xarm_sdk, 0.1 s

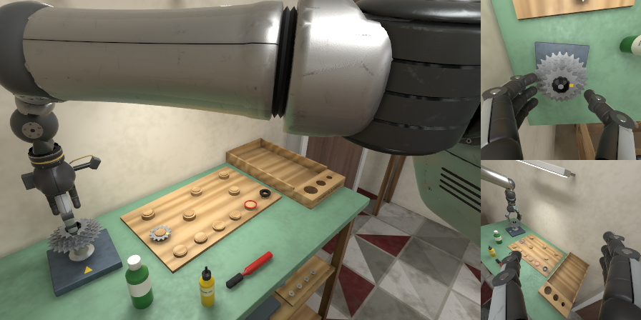R 513 -111 537, 51 81 -28, 85 -43 31, 126, tips 0 -75 145, 23 74 147, 0 74 147, -23 74 147. L 484 669 156, 0 -1 -100, -94 -35 0, 76, tips 0 48 145, 23 -45 146, 0 -46 147, -23 -45 146. Base. Camera -116 427 603, 84 -24 -49, -27 -96 2
right.set_servo_cartesian([512.7, -110.9, 537.1, 131.6, -65.2, 108.8])
right.set_gripper_position(850)
right.move_thumb(0.0, -75.3, 145.1)
right.move_index(23.0, 73.6, 146.7)
right.move_middle(0.0, 73.6, 146.7)
right.move_ring(-23.0, 73.6, 146.7)
left.set_servo_cartesian([483.7, 669.4, 156.2, 179.9, -0.5, -69.6])
left.set_gripper_position(513)
left.move_thumb(0.0, 47.6, 145.1)
left.move_index(23.0, -45.5, 146.3)
left.move_middle(0.0, -46.2, 146.7)
left.move_ring(-23.0, -45.5, 146.2)
base.move(0.0, 0.0, 0.0)

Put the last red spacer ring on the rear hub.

right.set_servo_cartesian([512.2, -111.2, 537.2, 131.4, -65.2, 108.9])
left.set_servo_cartesian([482.4, 668.3, 158.7, 179.7, -0.5, -69.6])
left.set_gripper_position(514)
left.move_middle(0.0, -45.8, 146.8)
left.move_ring(-23.0, -45.4, 146.2)
base.move(0.1, 0.0, 0.0)
